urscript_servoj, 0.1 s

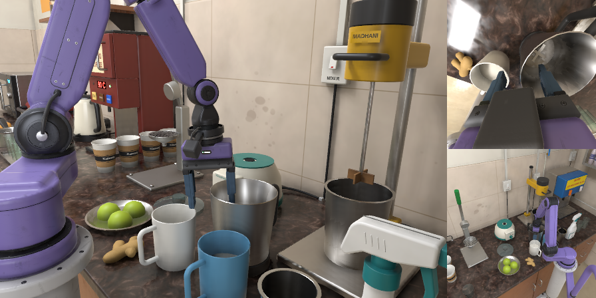R joints -13 79 16 133 -5 26 -62, 237 -232 958, 0 -8 -100, 0 -100 8, 70. Camera -382 -278 1236, 96 4 -27, 4 -100 1
servoj([-0.2257, 1.3853, 0.2865, 2.3279, -0.0793, 0.4518, -1.0886])
rq_move(65)

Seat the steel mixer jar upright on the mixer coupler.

servoj([-0.2258, 1.3849, 0.2975, 2.3323, -0.0833, 0.4349, -1.0847])
